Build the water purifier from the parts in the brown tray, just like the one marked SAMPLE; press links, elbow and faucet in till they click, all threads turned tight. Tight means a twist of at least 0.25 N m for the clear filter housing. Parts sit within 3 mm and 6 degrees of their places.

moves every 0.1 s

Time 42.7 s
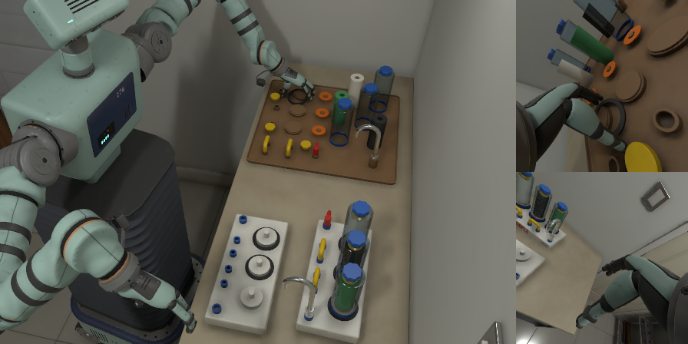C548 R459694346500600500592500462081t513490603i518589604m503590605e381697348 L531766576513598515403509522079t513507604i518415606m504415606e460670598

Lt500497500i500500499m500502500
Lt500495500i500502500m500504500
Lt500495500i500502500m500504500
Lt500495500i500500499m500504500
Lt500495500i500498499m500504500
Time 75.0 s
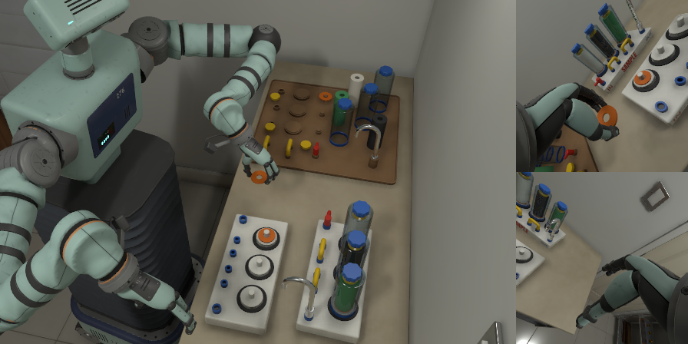C548 R459694346500600500592500462081t513490603i518589604m503590605e381697348 L499737457500600501410500543037t513487605i518436605m503436605e502691538

L500498448499514500500
L500498448499514500500
L500498448498515500500
L501498448498515500500
L501499448499515500500
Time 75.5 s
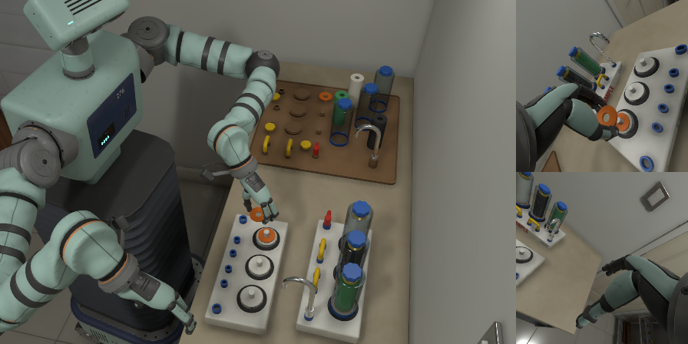C548 R459694346500600500592500462081t513490603i518589604m503590605e381697348 L499737427500600501425499566037t513487605i518436605m503436605e500695515

L501501450499514499500
L501513460498511499500
L501525473498508500500
L502528487
L502525498
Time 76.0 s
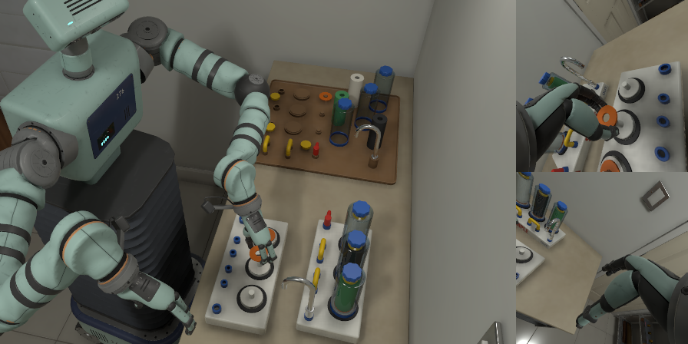C548 R459695345500600500592500462081t513490603i518589604m503590605e381697348 L498746408500600501439499579037t513487605i518436605m503436605e494702501

L501514502499500499500
L500503502
L500499502
hold
hold
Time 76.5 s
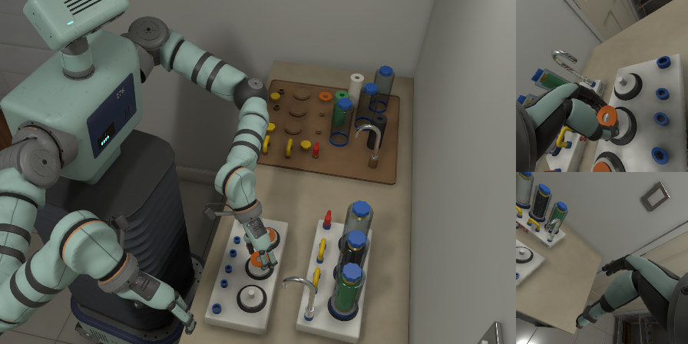C548 R459694346500600500592500462081t513490603i518589604m503590605e381697348 L499750408500600500439500579037t513487605i518436605m503436605e493704501

hold
L500498502
L501498503
hold
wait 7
L498498501
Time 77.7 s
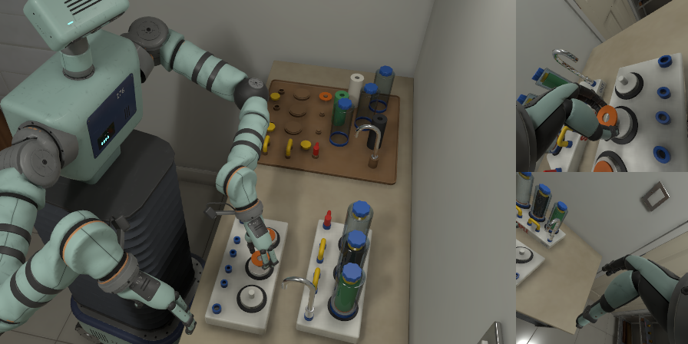C548 R459694346500600500592500462081t513490603i518589604m503590605e381697348 L499750408500600500439500579037t513487605i518436605m503436605e494704501

hold
hold
hold
L499500502501500501500
L498502502501500502500
L498502502
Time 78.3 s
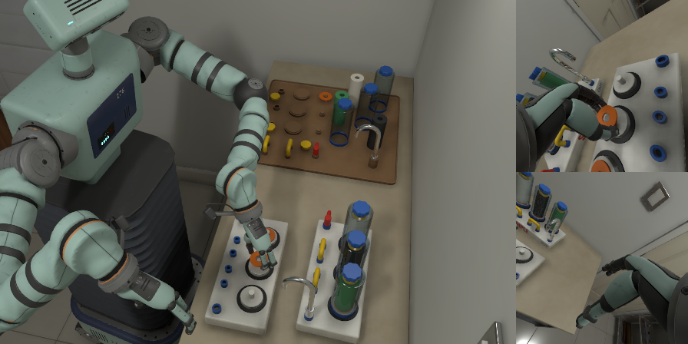C548 R459694346500600500592500462081t513490603i518589604m503590605e381697348 L498751408499600501439498579037t513487605i518436605m503436605e493704501

L499502501
L500503501
L500503502
L499502502
hold
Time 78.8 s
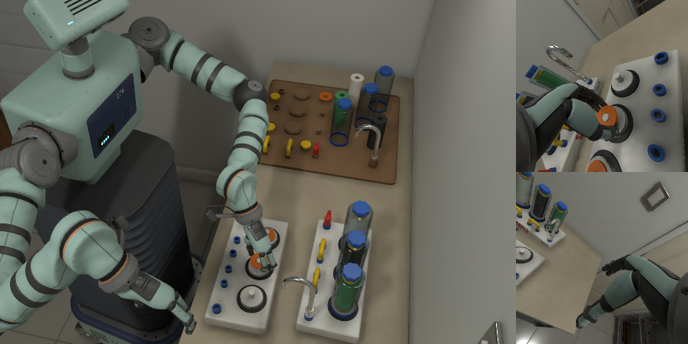C548 R459694346500600500592500462081t513490603i518589604m503590605e381697348 L498753408499600501439498579037t513486605i518436605m503436605e493706501

hold
hold
L499503501
L499507501t500497500i500502500
L499505501t500499500i500501500m500501500
Lt500501500i500499500m500499500e499497498
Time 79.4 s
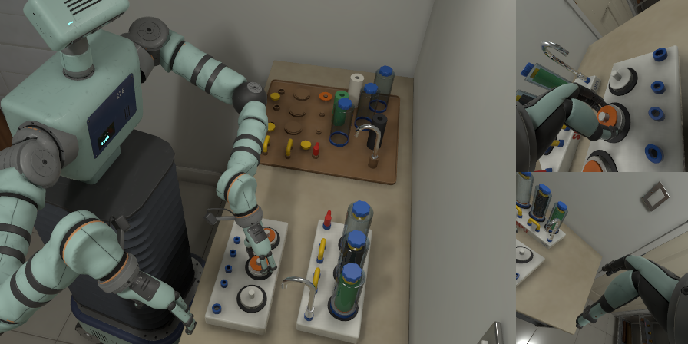C548 R459694346500600500592500462081t513490603i518589604m503590605e381697348 L499756408499600501439498579038t513487605i518436605m503436605e493707501

Lt500501500i500498500m500498500
Lt500502500i500497500m500497500
L500499502t500503500i500497500m500497500
Lt500504500i500496500m500497500
hold
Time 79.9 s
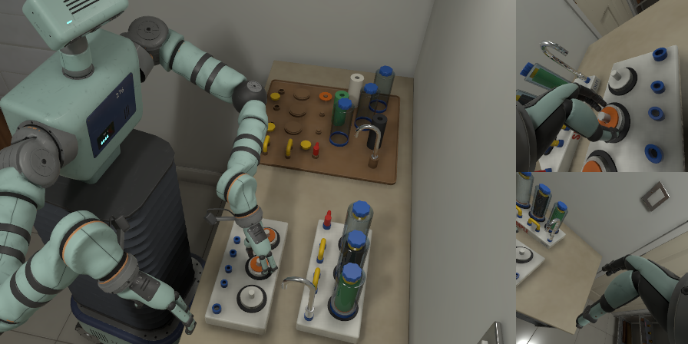C548 R459694346500600500592500462081t513490603i518589604m503590605e381697348 L498756408499600501439498579043t512489605i518433605m503433605e493706501

Lt500501500m500498500
hold
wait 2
L499496501
L499487501
L500476503t500503500i500497500m500497500
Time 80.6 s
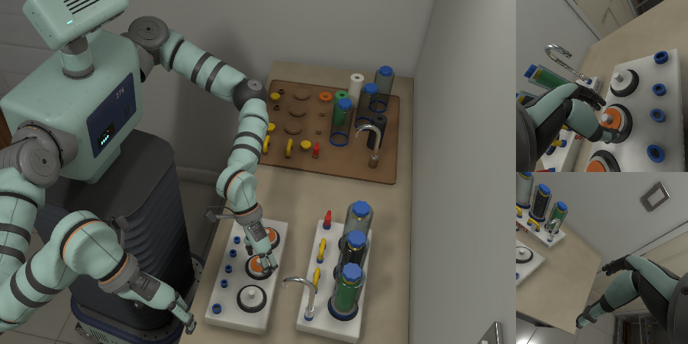C548 R459694346500600500592500462081t513490603i518589604m503590605e381697348 L498753408499600501439498579047t512491605i518431605m503430605e493705501

L501464508i500496500
L502457515501499500500t500503500m500497500
L504460528501498500500
L507468541500497500500
L509479549500496500500
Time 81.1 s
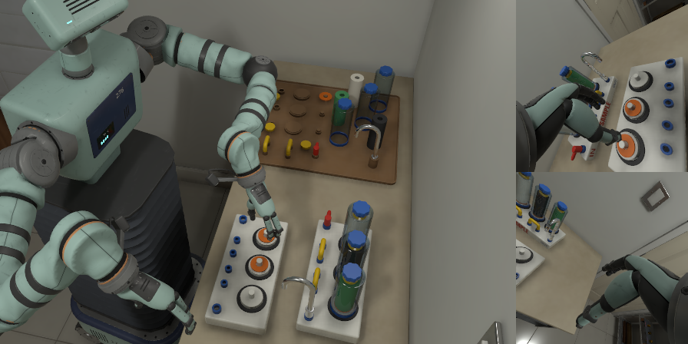C548 R459694346500600500592500462081t513490603i518589604m503590605e381697348 L501733422499600501436499577054t512494605i518427605m503427605e499695511

L509490553500495500500
L509496553500495500500
L509498553501496501500
L509499554501496501500
L509499554501495500500
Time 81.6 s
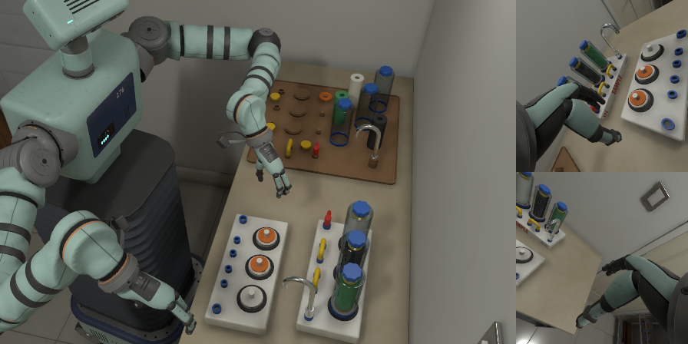C548 R459694346500600500592500462081t513490603i518589604m503590605e381697348 L507732451499600500430499571054t512494605i518427605m503427605e502692539

L509500554501495500500
L510500554500495500500
L511500554500495500500
L512500554501496500500
L513499553501496501500
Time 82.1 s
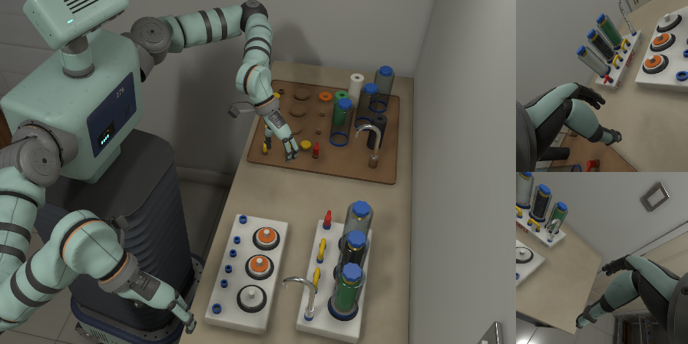C548 R459694346500600500592500462081t513490603i518589604m503590605e381697348 L512732477500600500424500565054t512494605i518427605m503427605e494688567

L514499553500495501500
L515499552500495500500
L516499551501495499500
L517499550501495500500
L519499550500496500500
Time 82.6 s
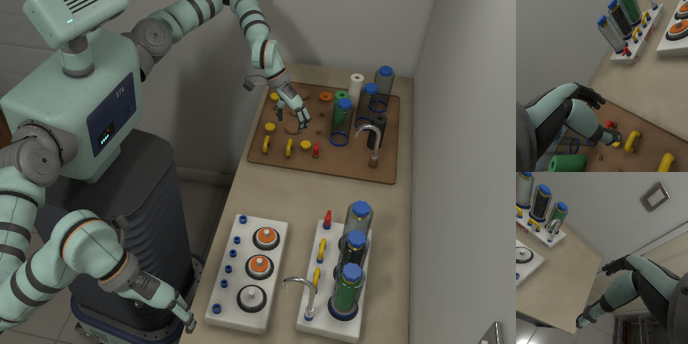C548 R459694346500600500592500462081t513490603i518589604m503590605e381697348 L521732505499600500419499558054t512494605i518427605m503427605e477677588

L520499550500496500500
L520499550500495500500
L521499548500495500500
L522499548501495500500
L523499548501495499500
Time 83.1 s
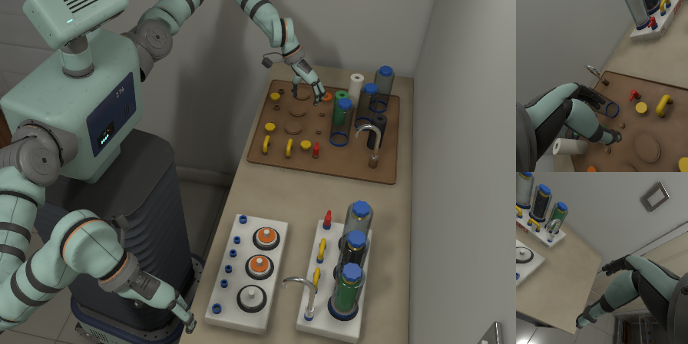C548 R459694346500600500592500462081t513490603i518589604m503590605e381697348 L534732535499600500413499550054t512494605i518427605m503427605e464667595

L523499547500496499500
L523499548500496500500
L523500548500495500500
L522506547501495499500
L521513544501496499500
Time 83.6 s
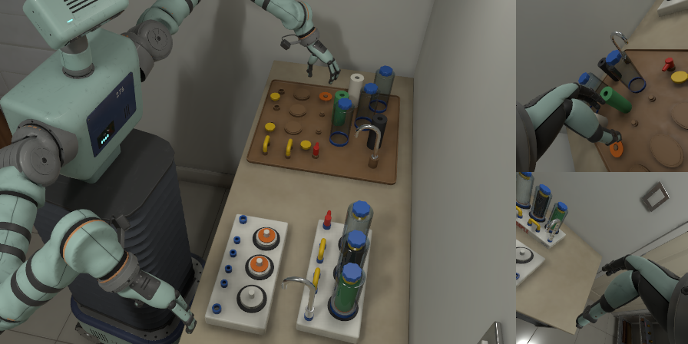C548 R459694346500600500592500462081t513490603i518589604m503590605e381697348 L548734561500600500409500542054t512494605i518427605m503427605e462666596

L518524539500497499500
L515534534500497500500
L511541526501497500500
L507543518e513528496
L503536510e511522495
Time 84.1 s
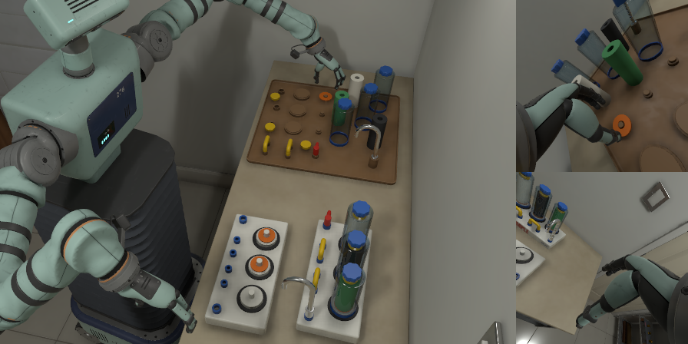C548 R459694346500600500592500462081t513490603i518589604m503590605e381697348 L555755576499600499408500538054t512494605i518427605m503427605e468678595

L501527504
L499513501
L498503499
hold
hold
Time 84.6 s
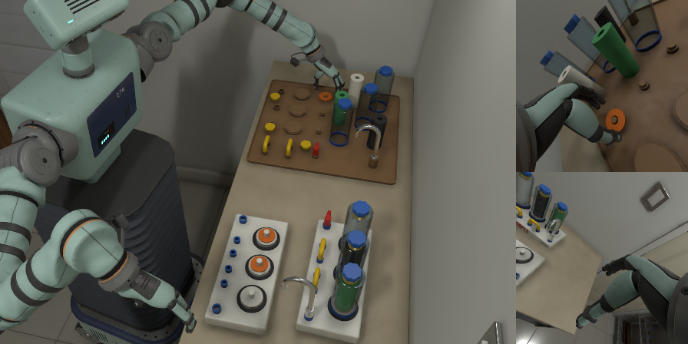C548 R459694346500600500592500462081t513490603i518589604m503590605e381697348 L555760577500600500408500539054t512494605i518427605m503427605e470683595

hold
hold
L499499499
hold
L499498499
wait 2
L498504500
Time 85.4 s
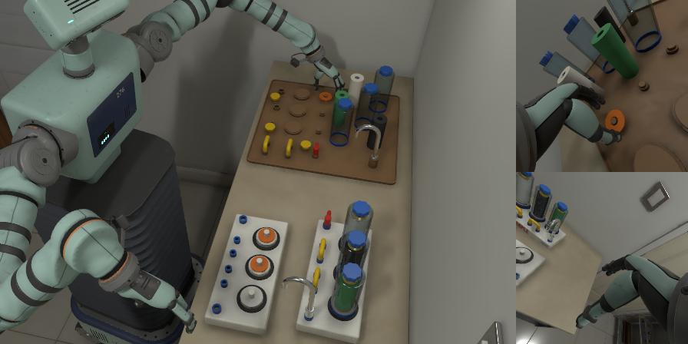C548 R459694346500600500592500462081t513490603i518589604m503590605e381697348 L555760576500600500408500539054t512494605i518427605m503427605e470683594

L498510500
L499512500
L499511500
L499506500
hold
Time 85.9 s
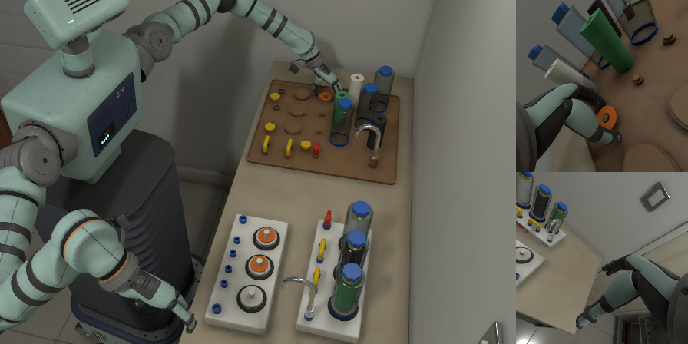C548 R459694346500600500592500462081t513490603i518589604m503590605e381697348 L555766576500600500408500539054t512494605i518427605m503427605e471687594

hold
Lt500499500i500502500m500503500
Lt500496500i500505500m500505500
hold
Lt500496500i500505500m500505500
Lt500497500i500505500m500505500
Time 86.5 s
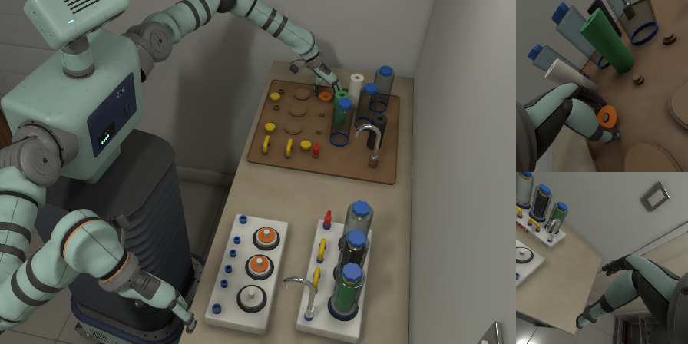C548 R459694346500600500592500462081t513490603i518589604m503590605e381697348 L555766576500600500408500539044t512490605i518433605m503433605e471687594

Lt500496500i500505500m500505500
Lt500496500i500505500m500505500
Lt500496500i500505500m500505500
Lt500501500i500506500m500502500
Lt500497500i500502500m501500500
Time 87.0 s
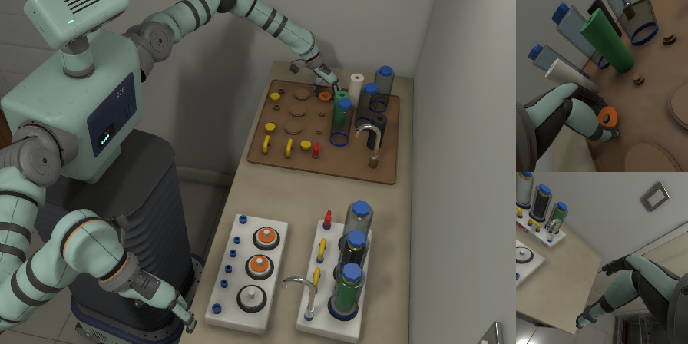C548 R459694346500600500592500462081t513490603i518589604m503590605e381697348 L555766576500600500408500539037t512489605i518439606m503438605e471687594

L499497500t500495499
L498488500
L498476498t501495499i500502499m500502499
L496464492i500503499
L493455486500501500500
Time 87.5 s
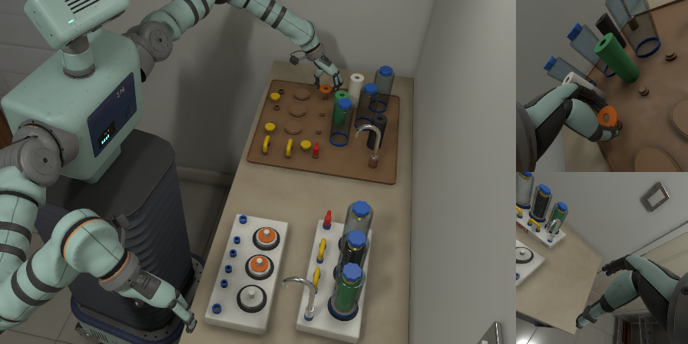C548 R459694346500600500592500462081t513490603i518589604m503590605e381697348 L555757575500600500408500538036t513487604i518438605m504437605e469680595

L490452482500502500500
L489452478500503500500
L486458471500504500500
L483465464499504500500
L480476458499504500500
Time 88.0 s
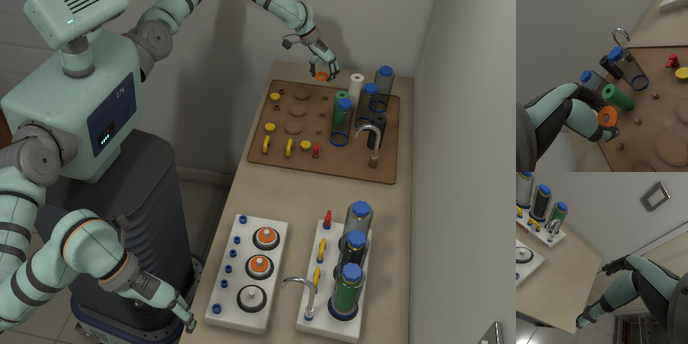C548 R459694346500600500592500462081t513490603i518589604m503590605e381697348 L547733558501600500410500544036t513487604i518438605m504438605e463666596

L478486454500505501500
L477493452500506501500
L477497452499506500500
L477498452499506500500
L477498452499505500500
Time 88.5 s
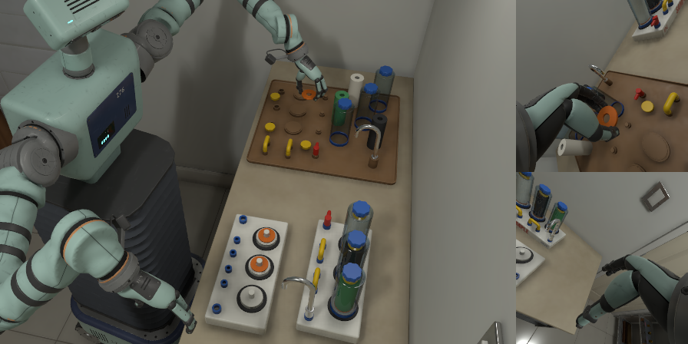C548 R459694346500600500592500462081t513490603i518589604m503590605e381697348 L535731532500600501415500553036t513487604i518438605m504438605e464666595

L476499452499505500500
L477499453500506501500
L478499453500506501500e525516485
L478499452499505500500
L479498451499505500500
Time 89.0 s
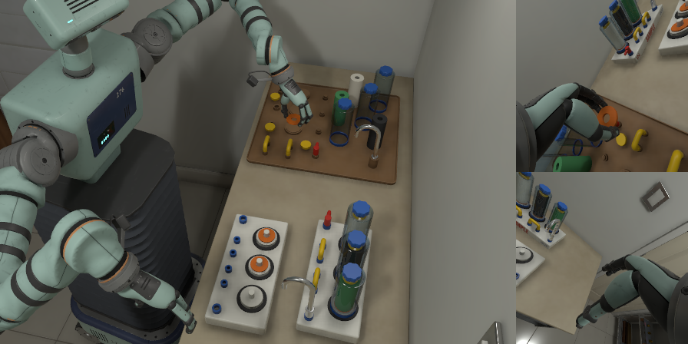C548 R459694346500600500592500462081t513490603i518589604m503590605e381697348 L523731505500600500421500561036t513487604i518438605m504438605e476675589

L480498451500506500500
L481499451500506500500
L482499451499505500500
L483499451499505500500
L484498450500506500500
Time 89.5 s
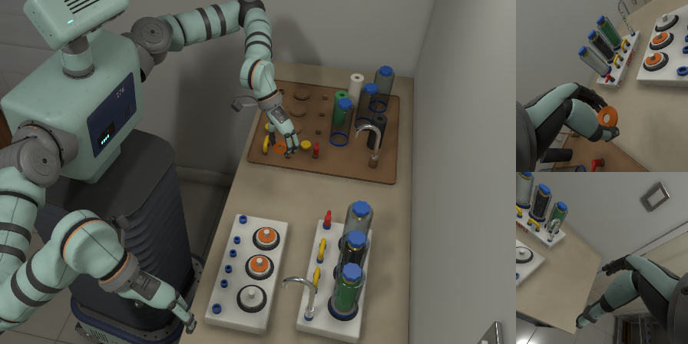C548 R459694346500600500592500462081t513490603i518589604m503590605e381697348 L513731477500600500428500569036t513487604i518438605m504438605e492686571

L485498450500506500500
L486498450499505500500
L487499450499505500500
L487499449499506500500
L488498450499506500500
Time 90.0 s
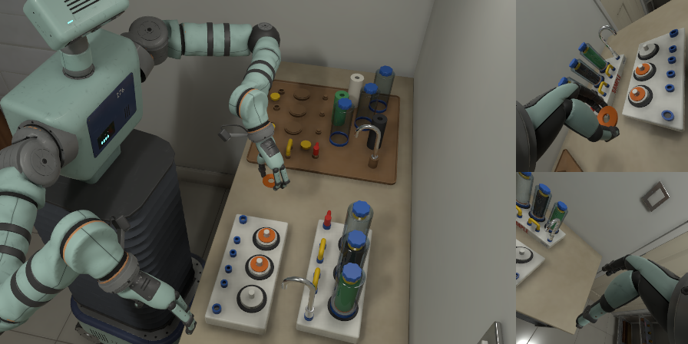C548 R459694346500600500592500462081t513490603i518589604m503590605e381697348 L506731449500600501436499577036t513487604i518438605m504438605e502691543

L490498450499505500500
L491499450499505499500
L490499450499505499500
L490498450499505500500
L491498450499505500500
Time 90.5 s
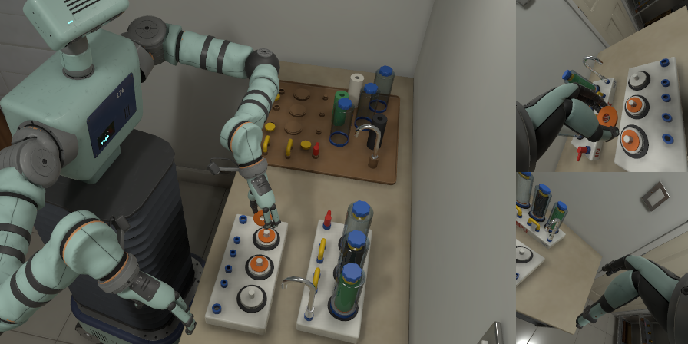C548 R459694346500600500592500462081t513490603i518589604m503590605e381697348 L500731420500600501443499582036t513487604i518438605m504438605e501692515

L491499450499505500500
L491501450499506500500
L491508451498506499500
L492516455498505499500
L494527464
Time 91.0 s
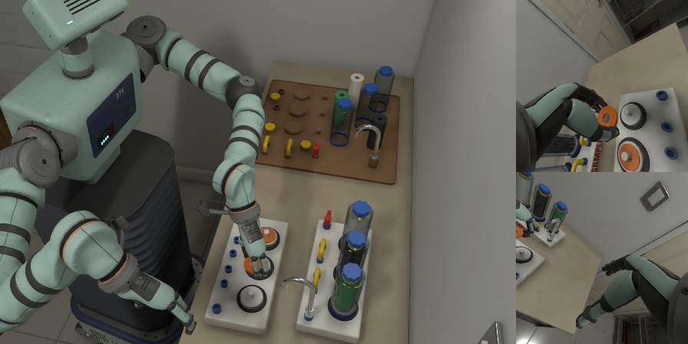C548 R459695346500600500592500462081t513490603i518589604m503590605e381697348 L495737393500600501452499588036t513487604i518438605m504438605e489694489

L496534475499502500500
L498533487
L500526497498501499500
L501513501
L500503502499500500500
